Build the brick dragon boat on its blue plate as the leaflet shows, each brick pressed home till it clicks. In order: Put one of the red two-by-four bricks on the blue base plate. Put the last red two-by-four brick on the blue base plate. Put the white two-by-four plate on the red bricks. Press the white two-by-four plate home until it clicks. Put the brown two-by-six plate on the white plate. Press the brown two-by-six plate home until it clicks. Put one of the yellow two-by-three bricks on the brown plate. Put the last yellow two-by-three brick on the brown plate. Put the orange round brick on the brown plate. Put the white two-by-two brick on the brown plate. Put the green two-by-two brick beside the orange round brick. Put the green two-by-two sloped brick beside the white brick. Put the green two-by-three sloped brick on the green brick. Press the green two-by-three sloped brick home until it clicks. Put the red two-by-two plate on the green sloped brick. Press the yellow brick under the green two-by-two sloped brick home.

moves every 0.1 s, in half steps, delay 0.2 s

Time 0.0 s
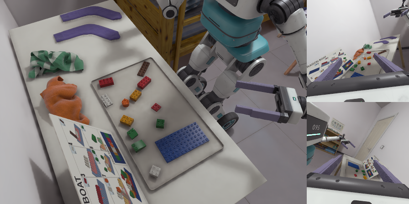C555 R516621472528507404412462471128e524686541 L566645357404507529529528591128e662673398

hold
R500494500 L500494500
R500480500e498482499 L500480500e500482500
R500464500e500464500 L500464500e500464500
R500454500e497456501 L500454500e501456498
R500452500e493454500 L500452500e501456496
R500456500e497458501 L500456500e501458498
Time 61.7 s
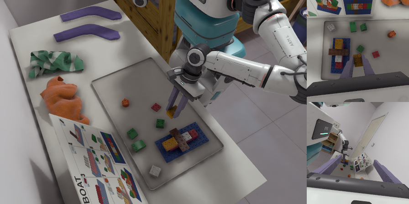C555 R468606474528507404412462471128e484667541 L522686362474595482442499581030e607610343

L564510449500514500500
L550514459498512499500
L531516472497508501500
L516516487500504500500
L506510494
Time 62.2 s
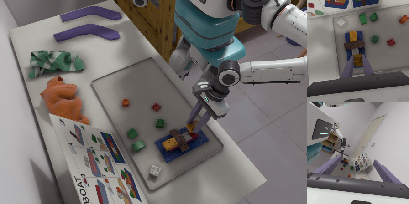C555 R468606474528507404412462471128e484667541 L538689350471595485453500588030e628600353

hold
hold
hold
hold
L500500500
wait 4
L500512500
L500522500
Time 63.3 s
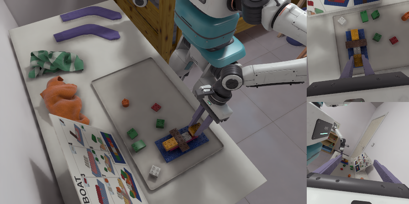C555 R468606474528507404412462471128e484667541 L538690349472595485453500588030e628600353

L500518500
L500512500
L500510500
L500512500
L500520500
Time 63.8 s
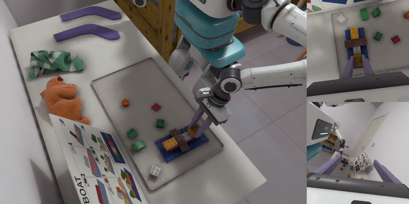C555 R468606474528507404412462471128e484667541 L538694349471595485453500588030e626601352

L500528500
L500524500
L498526499
hold
L498526499500500500500
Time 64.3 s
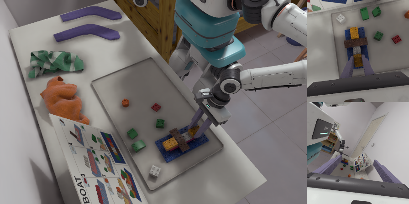C555 R468606475528507404412462472128e485667541 L538695349471595485453500588030e626601352

hold
hold
L500516500
L500508500
L500504500
L500500500500500500516
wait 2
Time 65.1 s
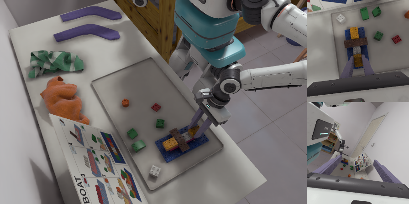C555 R468606474528507404412463471128e484667541 L538695349471595485453500588030e626601352

hold
hold
hold
L500498500
L500490500
L497480501
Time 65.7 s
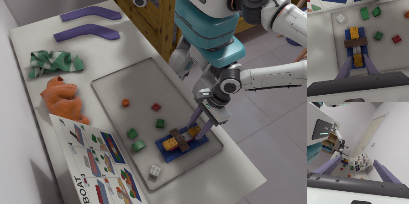C555 R468606474528507404412462471128e484667541 L538695350471595485453500588046e626601352

L492472504500498500500
L482468509500494500500
L460472524501490498500
L436480537501486498500
L419488544500482500500
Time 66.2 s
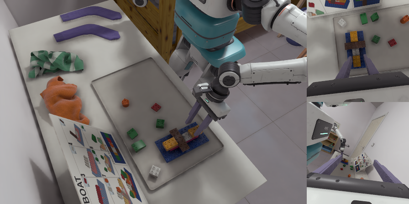C555 R468606474528507404412462471128e484667541 L534687352472595484450500586046e623602350

L411494549500478500500e373544455
L409498552500478500500
L408500551497478501500
L408504554499478502500
L406506553499480502500
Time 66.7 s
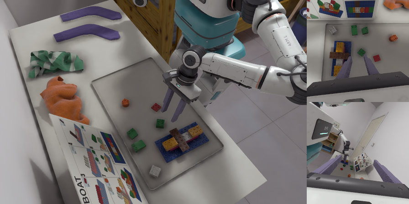C555 R468606474528507404412462471128e484667541 L510686366476595478433501575046e589615340

L409508552499480502500
L409510552499480502500e377522535
L409514552499480502500e386518544
L412516552498480503500
L424518545498482503500
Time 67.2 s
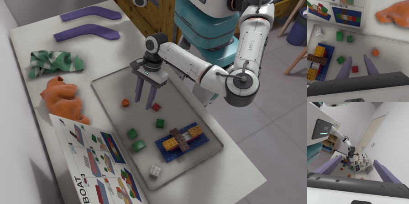C555 R468606474528507404412463471128e484667541 L484688380481594473420501560046e553622348

L440520535501486503500
L463520523501492503500
L479518513
L491510506
hold
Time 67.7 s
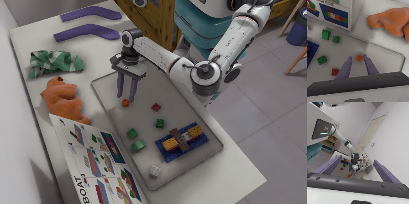C555 R468606474528507404412462471128e484667541 L470693388483594470413500550046e538627359

hold
hold
L498512499
L498526499
L500532500
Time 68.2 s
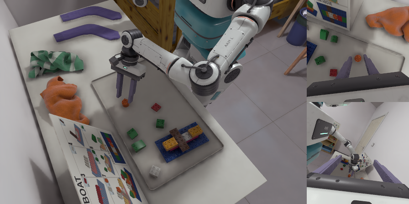C555 R468606474528507404412462471128e484667541 L469695388482594470414500550046e538627359

L500532500
L500522500
L499512502
hold
hold
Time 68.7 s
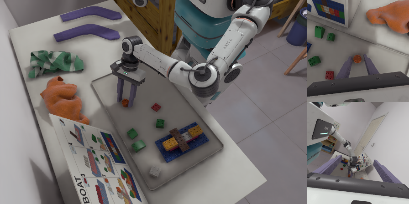C555 R468606474528507404412462471128e484667541 L469701388482594470414500550046e538630360

L501500498500498500460
L501500498500498500460
L500500500500500500460
L500500500500500500460
L500500500500500500490
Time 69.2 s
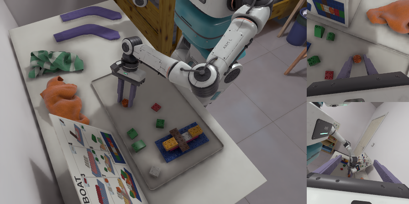C555 R468606474528507404412462471128e484667541 L469702388483594470413500550031e538631360

L500500500500500500490
L500498500500500500490
L500492500
L501480498
L510468492500504500500
L523458484500508500500
L543458469501512498500
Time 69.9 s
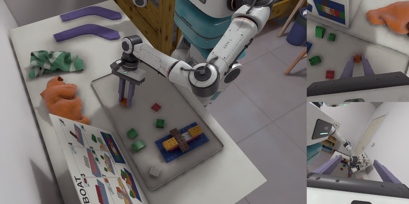C555 R468606474528507404412462471128e484667541 L470699388482594470413500550030e539629359

L562464458501516498500
L572470450501518498500
L577476446501518498500e597468450
L579482445501520498500
L579486445501522498500
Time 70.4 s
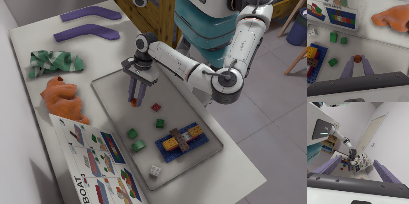C555 R468606474528507404412462471128e484667541 L485688377478594473422499562030e560621345

L579488445501520498500
L580492443498520499500
L580494443498520499500
L580496446500520500500
L579500445500520500500
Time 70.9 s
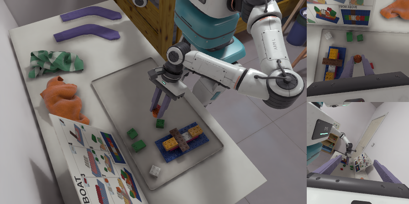C555 R468606474528507404412462471128e484667541 L507685362474594478436500577030e594613340

L575504447500520500500
L565508454498518499500
L552510463498514499500
L534512475500508500500
L519512486500504500500
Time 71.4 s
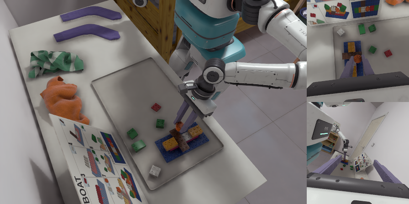C555 R468606474528507404412462471128e484667541 L527686348470594483451500587030e621604349

L508508496
hold
hold
hold
hold
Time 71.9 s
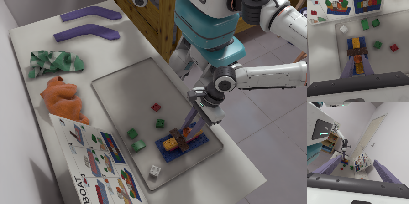C555 R468606474528507404412462471128e484667541 L531688345469594484453500588030e623603350

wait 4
L500514500499502502500
L500524500
L501520498
L503512499
L502508501
L500508500
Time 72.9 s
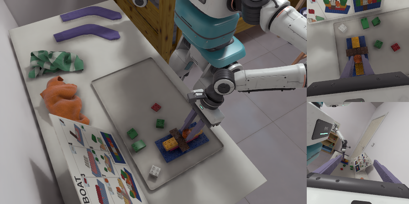C555 R468606474528507404412462471128e484667541 L531691345469594484454500589030e622604350

L500510500
L500512500
L500518500
L500526500
L500524500
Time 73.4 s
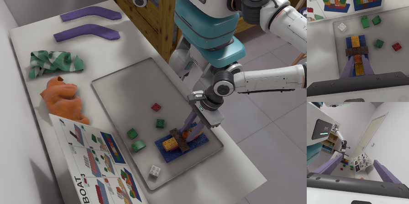C555 R468606475528507404412462471128e484667541 L531693345468593483454500589030e622604349

L500526500
hold
hold
L500516500
L502508501
L502504501
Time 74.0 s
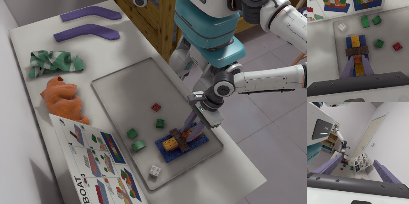C555 R468606475528507404412462472128e484667541 L531694345468593483454500589030e622604349

L500502500501500498516
L500500500
hold
hold
hold
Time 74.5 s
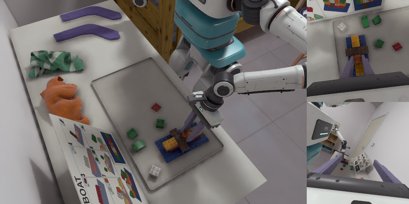C555 R468606474528507404412463471128e484667541 L531694345468593484454500589038e622604349

hold
L500498500
L500490500
L500480500
L494472494500496500500
L486468485501492498500
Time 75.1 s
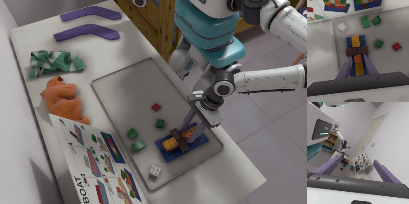C555 R468606474528507404412462471128e484667541 L531691345469594484454500589046e623603350

L471472471501482498500
L459480458501474498500
L449490446500468500500
L446496441498464499500
L444502440497464501500e425520476
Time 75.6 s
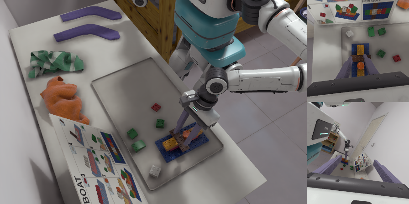C555 R468606474528507404412462471128e484667541 L522685336473594479437500578046e614607345

L442506439496464502500e424512480
L444512440496464502500e428516485
L444518443496464502500
L453526449496470502500
L462528460496476502500
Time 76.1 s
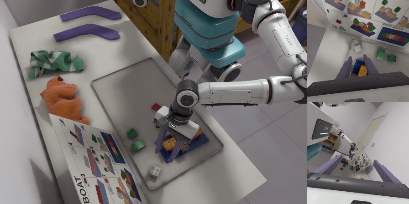C555 R468606474528507404412462472128e484667541 L506687320482593469414501552046e593613340

L478526475498486503500
L491522489498494503500
L498512496
hold
L500502500500500500500
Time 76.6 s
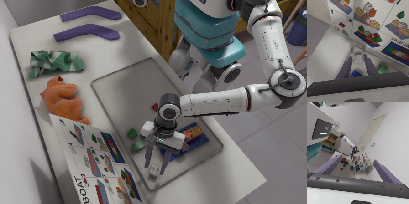C555 R468606474528507404412462471128e484667541 L501693313484593465408500540046e585616340

hold
hold
hold
L502510501
L504522501
L503530499
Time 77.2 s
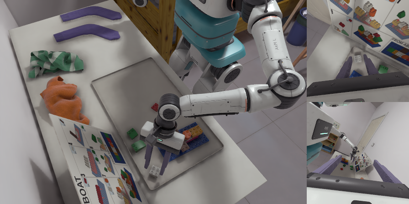C555 R468606474528507404412462471128e484667541 L500694313484593465408500540046e585616340

L501528498
L500520500
L500512500
hold
hold
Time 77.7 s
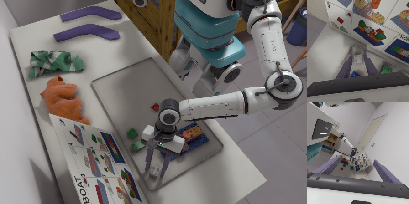C555 R468606474528507404412462471128e484667541 L501701313485593465408500540046e584619341

L500500500500500500460
L500500500500500500460
L500500500500500500460
L500500500500500500460
L500500500500500500490
L500500500500500500490
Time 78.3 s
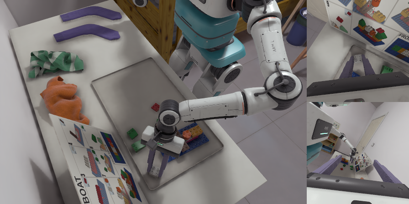C555 R468606474528507404412462471128e484667541 L501701313485593465408500540031e584619341

L500498500500500500490
L500490500
L502478501
L506460506500504500500
L512448515501510498500
L523446527501518498500
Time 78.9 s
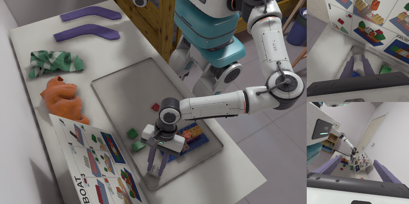C555 R467606474528507404412463471128e484667541 L502696314484592465409500541030e586617340

L531450540503526499500
L538462547504532498500
L540472551502536497500
L540482551501536498500
L540490551502534501500
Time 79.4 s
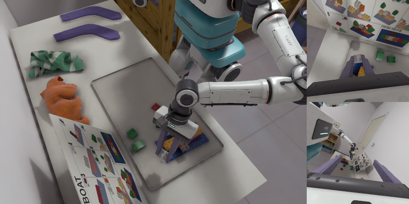C555 R468606474528507404412462471128e484667541 L510684325477593472423500564030e600611341

L540496551502534501500
L538502550500534500500
L534506542499530502500
L528510533499524502500
L519514522500514500500
